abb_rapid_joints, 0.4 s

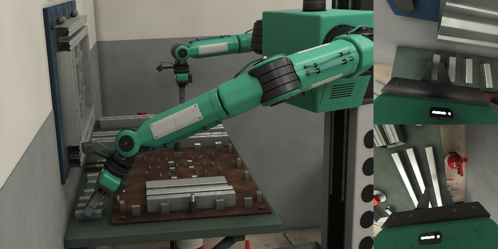R joints 103 124 -108 113 80 -86 10, 235 -675 67, 0 0 -100, -32 -95 0, 31. L joints 88 23 -116 61 -93 31 -155, 848 165 16, 54 -22 -81, -36 -93 1, 18. Torso joints 606. Base. Camera 1104 1434 563, -37 -89 -26, -92 40 -4
T_ROB_R: MoveAbsJ [103.4,123.6,-108.4,112.7,80.2,-86.4,9.6], vmax, fine, tool0;
T_ROB_R: g_MoveTo 31.0;
T_ROB_L: MoveAbsJ [88.0,23.2,-116.3,60.6,-93.0,31.3,-155.1], vmax, fine, tool0;
T_ROB_L: g_MoveTo 17.7;
Set_torso [606.0];
Set_base [0.0,0.0,0.0];

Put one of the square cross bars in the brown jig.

T_ROB_R: MoveAbsJ [103.0,124.1,-110.5,112.9,79.3,-84.0,9.7], vmax, fine, tool0;
T_ROB_L: g_MoveTo 9.6;
Set_base [-0.1,0.0,0.0];
